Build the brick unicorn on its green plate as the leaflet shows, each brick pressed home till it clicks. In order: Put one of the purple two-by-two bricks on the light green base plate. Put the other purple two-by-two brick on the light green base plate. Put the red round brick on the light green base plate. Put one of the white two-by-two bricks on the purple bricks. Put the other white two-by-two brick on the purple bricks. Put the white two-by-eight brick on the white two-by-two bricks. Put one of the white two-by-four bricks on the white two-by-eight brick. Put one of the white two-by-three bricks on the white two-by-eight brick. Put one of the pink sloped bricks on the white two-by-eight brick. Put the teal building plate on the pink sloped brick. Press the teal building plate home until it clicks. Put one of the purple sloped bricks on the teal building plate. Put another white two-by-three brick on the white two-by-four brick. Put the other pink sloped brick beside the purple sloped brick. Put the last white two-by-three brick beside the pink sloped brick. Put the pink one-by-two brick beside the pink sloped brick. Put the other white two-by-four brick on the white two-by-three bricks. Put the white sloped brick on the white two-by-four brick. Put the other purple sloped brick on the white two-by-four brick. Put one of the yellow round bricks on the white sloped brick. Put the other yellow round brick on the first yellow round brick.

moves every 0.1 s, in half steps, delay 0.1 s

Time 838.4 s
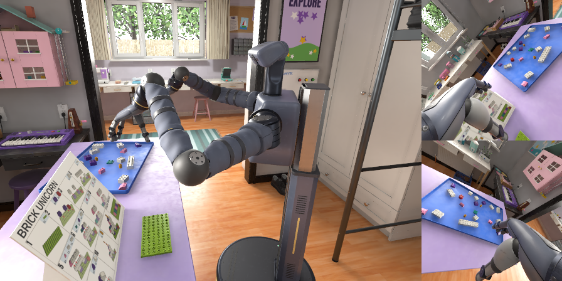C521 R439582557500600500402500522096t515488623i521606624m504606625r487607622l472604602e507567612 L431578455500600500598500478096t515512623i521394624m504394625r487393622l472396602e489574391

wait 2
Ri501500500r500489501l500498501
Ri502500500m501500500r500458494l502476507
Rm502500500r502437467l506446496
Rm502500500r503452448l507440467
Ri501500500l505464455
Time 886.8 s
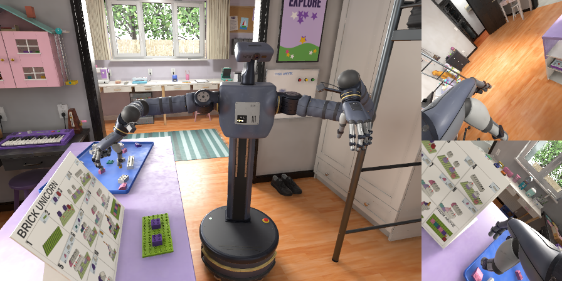C521 R398614474500600500412500453050t515514624i523579625m506580626r490540566l479539559e410577563 L619578451500600500505500600096t515512623i521394624m504394625r487393622l472396602e672574519

R418508569500490500500e508402581
R419516567500490500500
R419522567500490500500
R419528567500490500500
R419532567500490500500
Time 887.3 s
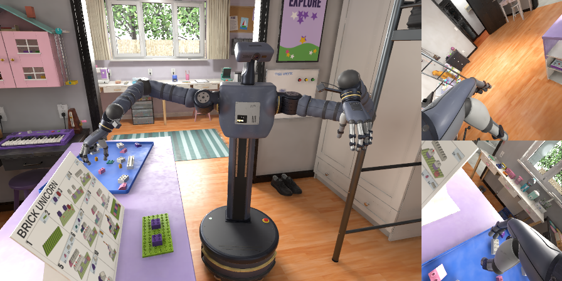C521 R375618493500600500417500444050t515514624i523579625m507580626r490540566l479539559e412553583 L620578451500600500505500600096t515512623i521394624m504394625r487393622l472396602e672574519

R420534565500492500500
R423534565500492500500
R424540563500490500500
R428544561499490502500
R444550547499494502500
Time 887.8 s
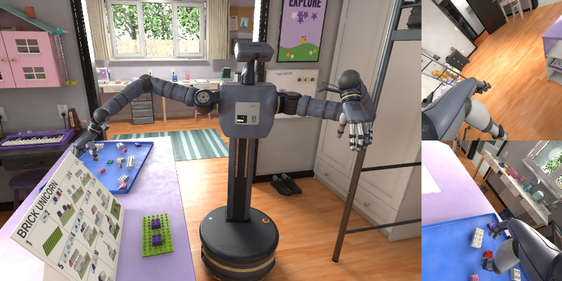C521 R356627509500600500422500438050t515514624i523579625m507580626r490540566l479539559e414549589 L620578451500600500505500600096t515512623i521394624m504394625r487393622l472396602e672574519

R461552532500496500500
R480544516
R494530506
R499518502
R500510500
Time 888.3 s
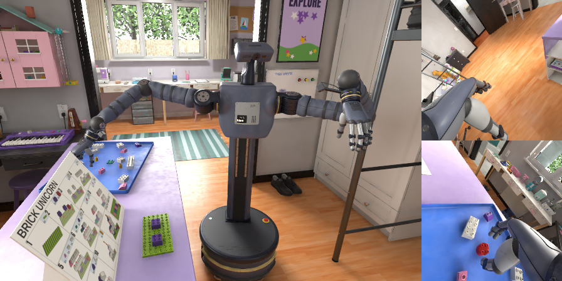C521 R347640517500600500424500435050t515514624i523579625m507580626r490540566l479539559e412555587 L619578451500600500505500600096t515512623i521394624m504394625r487393622l472396602e672574519

hold
hold
hold
hold
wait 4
R502514501t500505500i500495500m500494500
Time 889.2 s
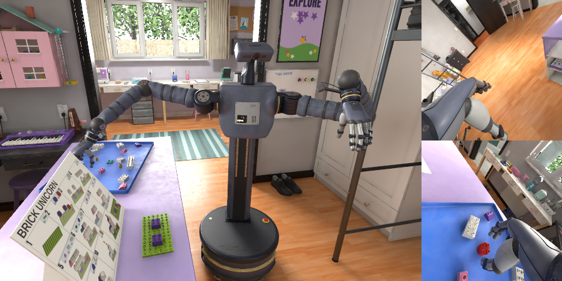C521 R347640517500600500424500435050t515514624i523579625m507580626r490540566l479539559e412556587 L619578451500600500505500600096t515512623i521394624m504394625r487393622l472396602e672574519

R502530501
R500532500t500505500i500495500m500494500
R500522500t500504500i500495500m500494500
R500510500t500504500i500495500m500494500
R500502500t500504500i500495500m500494500
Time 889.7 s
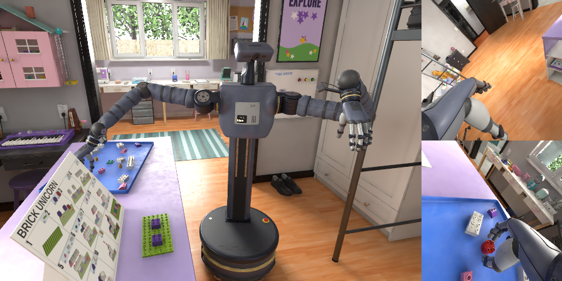C521 R347647517500600500424500435036t515520624i523571625m507571626r490540566l479539559e411558585 L619578451500600500505500600096t515512623i521394624m504394625r487393622l472396602e672574519

Rt500504500i500495500m500494500
Rt500504500i500495500m500494500
Rt499500500i500495500m500499499
Ri500495500
Rt500506499i500498500m499496499
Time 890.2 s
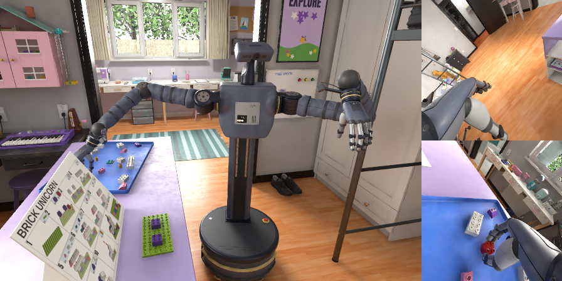C521 R347647517500600500424500435028t515522625i523564626m507565626r490540566l479539559e411558584 L620578451500600500505500600096t515512623i521394624m504394625r487393622l472396602e672574519

Rt502517496i499495498m499491497r500501498l500500498
R500492500t502518496i499495498r500500497l501500497
R500482500t502519495i499493497m500491496r500500497
R500468500t501519495i499492497m500490496r500500497l501501497
R502458501i499491497r500500497
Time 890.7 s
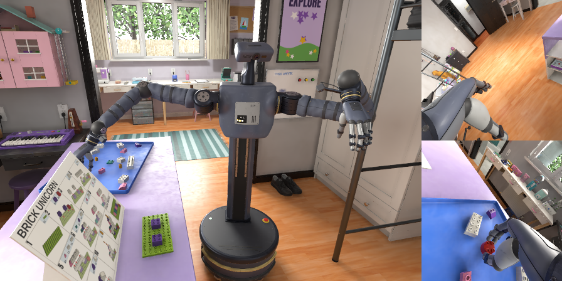C521 R347644517500600500424500435025t516524624i523564625m506564625r490540563l479539557e411557585 L619578451500600500505500600096t515512623i521394624m504394625r487393622l472396602e672574519

R502464501t501520495r500500497l500500498
R500478500r500500497l500500498
R498488499
Rr500501498l500501498
hold
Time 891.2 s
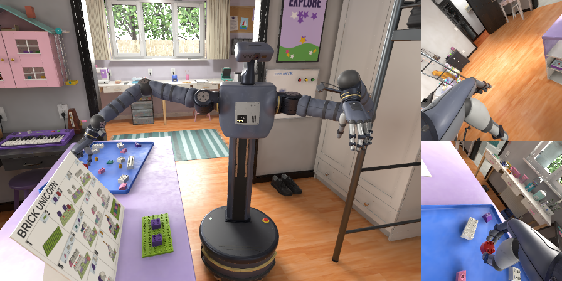C521 R347637517500600500424500435024t516524624i524564625m506564625r490540559l479540553e412554588 L619578451500600500505500600096t515512623i521394624m504394625r487393622l472396602e672574519

hold
R512488493500498500500r499501499l500501499
R527476484500496500500
R549476467500492500500
R572482451500488500500r500501499
R583490444500486500500
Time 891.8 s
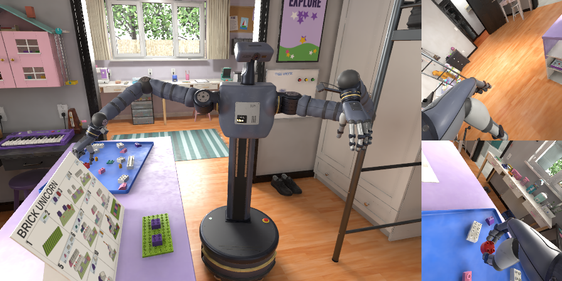C521 R353633513500600500426500432024t516524624i524564625m506564625r490542557l478542551e413552589 L619578451500600500505500600096t515512623i521394624m504394625r487393622l472396602e672574519

R586496443500488500500t501522493i498490497m499488495r500501499
R585498441500488500500t502525492i498489497m499487495
R587500442501486498500t502526492
R587500442501486498500i499488496m500486494
R587500442500486500500
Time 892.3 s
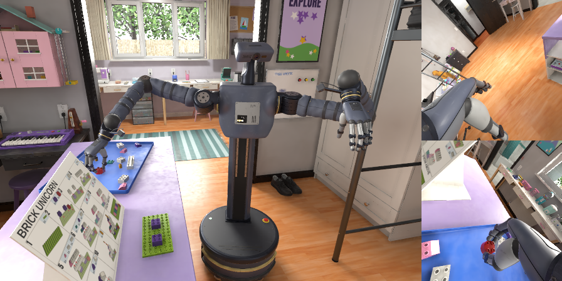C521 R376632497500600500435500424024t516525624i523564625m506564625r490543556l478542551e413551586 L620578451500600500505500600096t515512623i521394624m504394625r487393622l472396602e672574519

R585500441500486500500
R585500441501486498500
R585500441501486498500
R586500443500486500500
R586498443500486500500
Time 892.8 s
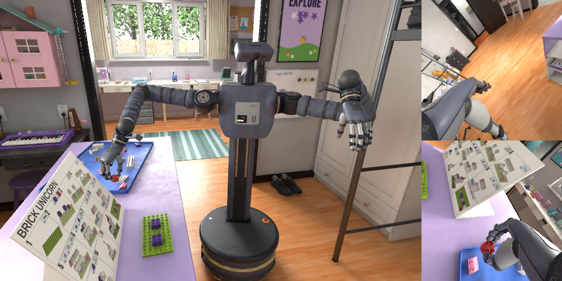C521 R400632480500600501446501416024t516525624i524563625m506564625r490543556l478542551e410561578 L620578451500600500505500600096t515512623i521394624m504394625r487393622l472396602e672574519

R585498441498488499500
R587500442500486500500
R587500442500486500500
R585500441500486500500e514560430
R584498442500486500500
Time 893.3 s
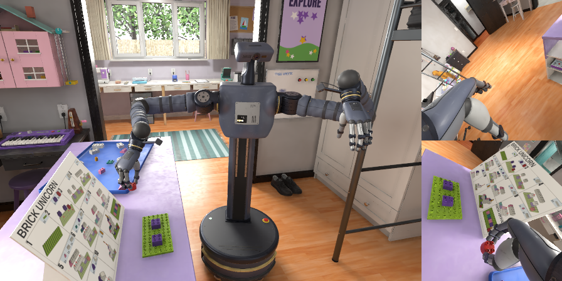C521 R424632464500600501457501409024t516525624i524563625m506564625r490543556l478542551e410578563 L619578451500600500505500600096t515512623i521394624m504394625r487393622l472396602e672574519

R587498442500488500500
R587502442500488500500
R586508443500486500500
R579516446500486500500
R562534459500490500500
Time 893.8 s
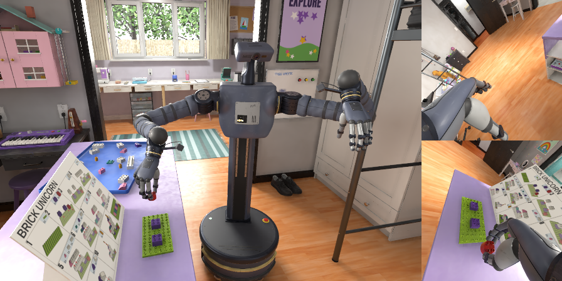C521 R446632449500600501468501405024t516525624i524563625m506564625r490543556l478542551e418593542 L620578451500600500505500600096t515512623i521394624m504394625r487393622l472396602e672574519

R541546474498494499500
R519542489
R504532498e504506498
R500520500500500500500
R500510500
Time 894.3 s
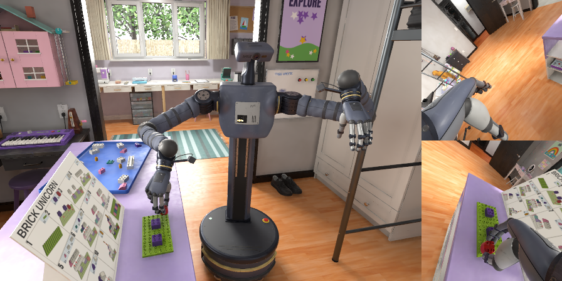C521 R458642441500600501475501403024t516525624i524563625m506564625r490543556l478542551e423599534 L620578451500600500505500600096t515512623i521394624m504394625r487393622l472396602e672574519

hold
R500502500
hold
hold
R500500500
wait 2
R499502502500498500500
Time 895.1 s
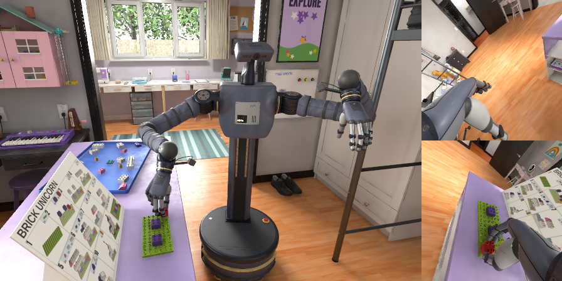C521 R458644441500600501475501403024t516525624i524563625m506564625r490543556l478542551e424600534 L620578451500600500505500600096t515512623i521394624m504394625r487393622l472396602e672574519

R499506502501496503500
R497506501
R499504502
R501504503
R502502501
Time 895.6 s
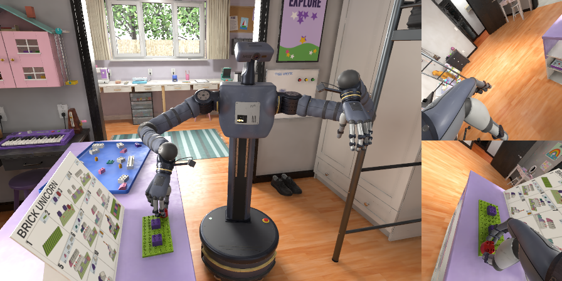C521 R457645441499600502476501403024t516525624i524563625m506564625r490543556l478542551e423600534 L620578451500600500505500600096t515512623i521394624m504394625r487393622l472396602e672574519

R501502498
R499502497
R498502499
R496502500
R497502501
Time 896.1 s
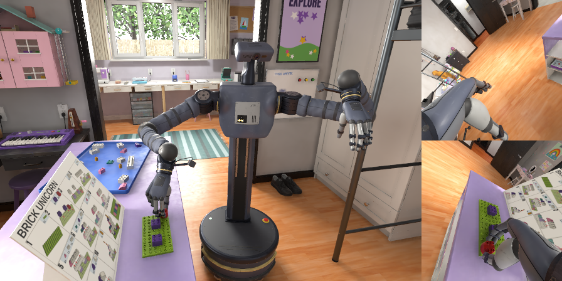C521 R457645441499600502476501403024t516525624i524563625m506564625r490543556l478542551e424600534 L620578451500600500505500600096t515512623i521394624m504394625r487393622l472396602e672574519

R499504502
R501504503
R502506501
R502512501
R500518500
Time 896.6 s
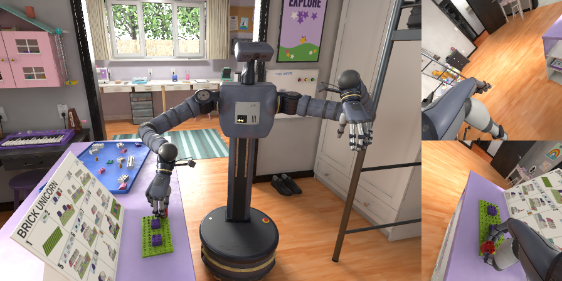C521 R457646441499600501476501403024t515525624i524563625m506564625r490543556l478542551e424600535 L620578451500600500505500600096t515512623i521394624m504394625r487393622l472396602e672574519

R500522500
R500524500
hold
R501518503
R501510503
R502502501
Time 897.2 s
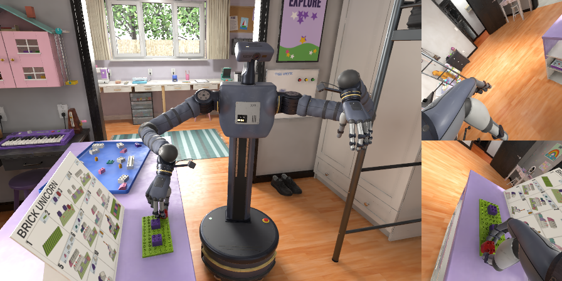C521 R457646441499600501476500403024t515525624i524563625m506563625r490543556l478542551e424601535 L620578451500600500505500600096t515512623i521394624m504394625r487393622l472396602e672574519

R502502501
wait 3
R500502500t502520495i498492498m500490496
R500500500t500507499i499497500m500496499
Rt500499500i500501500m500501500
R500500500t500498500i500502500m500502500
R500498500t500497500i500503500m500503500
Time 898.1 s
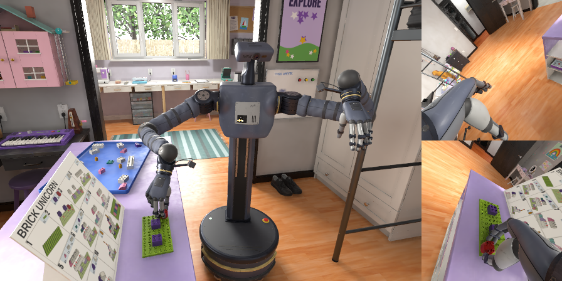C521 R457646441499600502476501403027t515523625i524565625m507565625r490543556l478542551e424600534 L620578451500600500505500600096t515512623i521394624m504394625r487393622l472396602e672574519

R500492500t500497500i500504500m500504500
R500474500t500490500i500512500m500513500r500500503l500499501
R496456507t500493500i500512500r500499504l501498505
R479444529500496500500r500498507l500499504
R462446556500490500500r500499504l500499502
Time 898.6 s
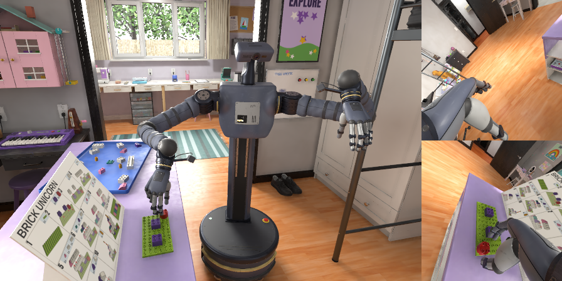C521 R457639442499600502477501403049t515514625i524578625m507578625r490542560l479540554e423599535 L620578451500600500505500600096t515512623i521394624m504394625r487393622l472396602e672574519

R447462575499486497500r500501503l500500502
R440480587501486498500r500500502
R437490591500486500500r500500502
R439492589500484500500l500500502
R440494587501484498500r500499501 L502500501
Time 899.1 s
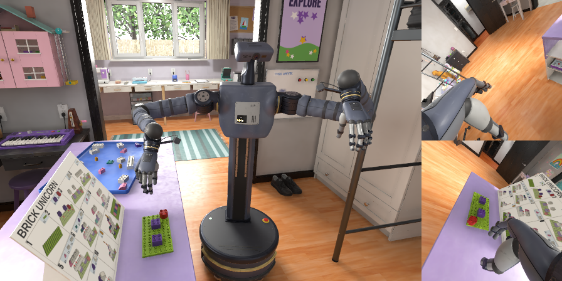C521 R441632464499600501489501401051t515513625i524579625m507579625r490541564l478540557e411582558 L619578451500600500505500600096t515512623i521394624m504394625r487393622l472396602e672574519

R439496589501484498500r500499501
R437496591501480498500r500499501l501500501e511400590
R436496589501478498500e521412582
R437496588501478498500l501499501e526428571
R438498586500476500500e525458568
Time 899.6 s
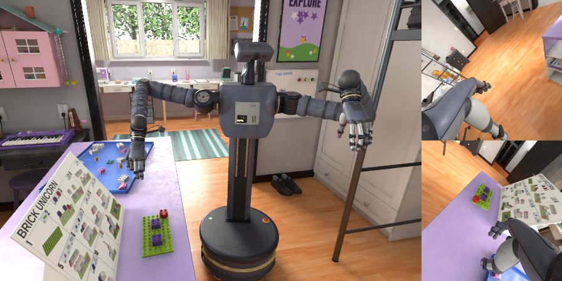C521 R424630489499600501508501400051t515513625i524579625m507579625r490540566l479540559e412554584 L620578451500600500505500600096t515512623i521394624m504394625r487393622l472396602e672574519

R436498585500472500500e520496572
R437500588501470498500e518524573
R439500589501466498500e517534566
R441500588501462498500
R443500585501460498500
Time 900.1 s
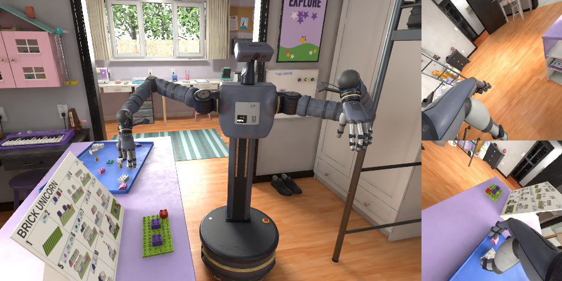C521 R407630514499600500535500406051t515513625i524579625m507579625r490540566l479539560e418553604 L620578451500600500505500600096t515512623i521394624m504394625r487393622l472396602e672574519

R443502582500460500500
R445502579502460501500
R446502577503460499500
R447502575503462499500
R447504575502462501500
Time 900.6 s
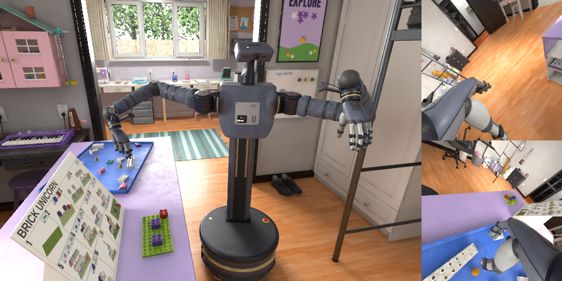C521 R392630537500600499567499425051t515513625i524579625m507579625r490540566l479539560e420560611 L620578451500600500505500600096t515512623i521394624m504394625r487393622l472396602e672574519

R445508574502460501500
R447512573503460499500 L500500500
R455524564503466499500
R464536548503474502500
R480536528503484502500
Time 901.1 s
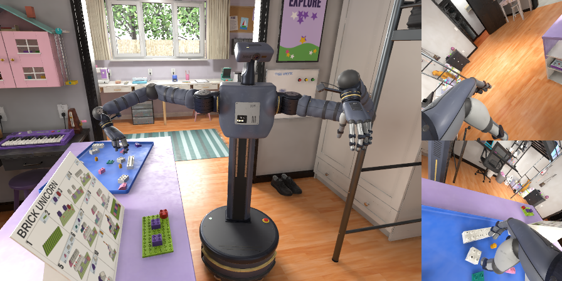C521 R379635556501600499587499451051t515513625i524579625m507579625r490540566l479539560e417564606 L619578451500600500505500600096t515512623i521394624m504394625r487393622l472396602e672574519

R494528510
R499518502
R500512500
L500500500
hold
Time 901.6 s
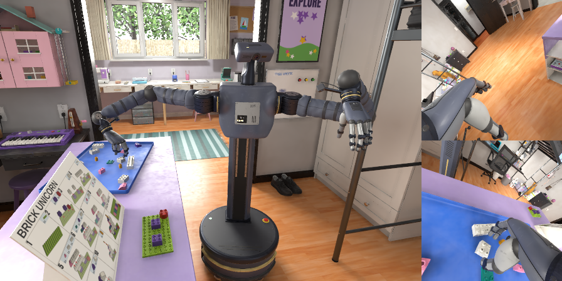C521 R377641558500600500590500456051t515513625i524579625m507579625r490540566l479539560e415566603 L620578451500600500505500600096t515512623i521394624m504394625r487393622l472396602e672574519

hold
R500516500t500504500i500497500m500497500
R497532501t500505500i500495500m500495500
R497530501t500505500i500495500m500495500
R499522502t500505500i500495500m500495500
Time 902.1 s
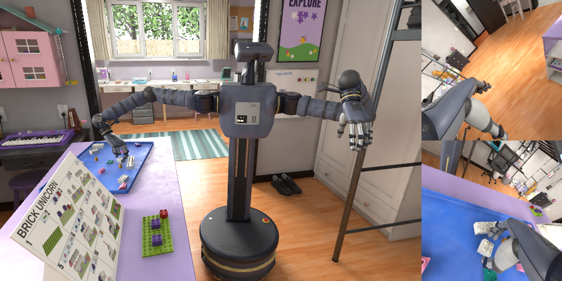C521 R377645558500600500590500456043t515517625i524575625m507575625r490540566l479539560e415567601 L620578451500600500505500600096t515512623i521394624m504394625r487393622l472396602e672574519

R502512501t500504500i500495500m500495500
Rt500504500i500495500m500495500
Rt499505500i500495500m500495500
Rt499505500i500495500m500495500
Rt500502500i500495500m500495500
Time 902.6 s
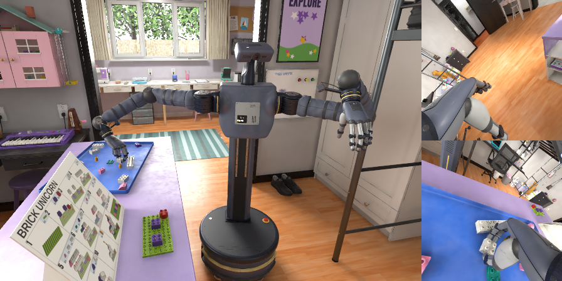C521 R377648558500600500590500456031t515523625i524568625m507568625r490540566l479539560e414568600 L620578451500600500505500600096t515512623i521394624m504394625r487393622l472396602e672574519

Rt501506499i499498500m500498499
Rt502517496i499494498m499494497r500501498l500500498
R500498500t502526492i498490497m499490496r500500497
R500492500t502526491i499488496m499488495r500500497l501500497
R500482500t502526491i499486496m500487495r500500497
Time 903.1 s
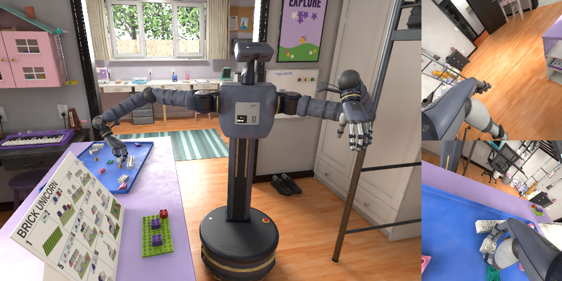C521 R377647558500600500590500456026t515526624i523567626m506567625r490540564l479539558e414568600 L619578451500600500505500600096t515512623i521394624m504394625r487393622l472396602e672574519

R500468500r500500497l501501497
R500460500i498486496r500500497
R500466500r500500497l500500498
R500478500r500500497l500500498
R500490500
